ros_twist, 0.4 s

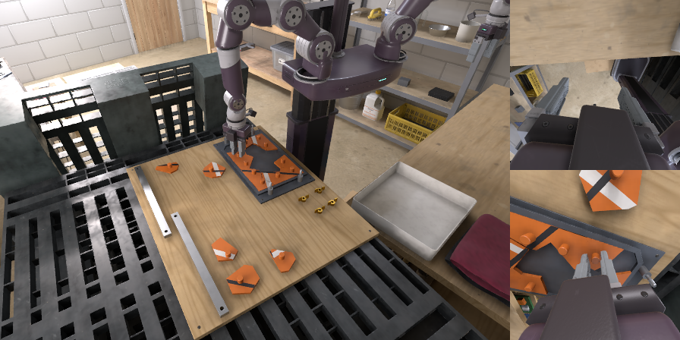R 37 -482 953, 0 0 -100, -83 -55 0, 23. L 219 507 1206, 0 0 -100, 0 -100 0, 94. Base. Camera 918 -840 1672, -68 33 -65, 45 89 -1

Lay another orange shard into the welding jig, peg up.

right_twist: {linear: {x: 0.065, y: -0.012, z: 0.096}, angular: {x: 0.00, y: 0.00, z: 0.00}}
right_gripper: {position: 0.023}
left_twist: {linear: {x: 0.000, y: 0.000, z: 0.000}, angular: {x: 0.00, y: 0.00, z: 0.00}}
left_gripper: {position: 0.094}
cmd_vel: {linear: {x: 0.000, y: 0.000}, angular: {z: 0.000}}
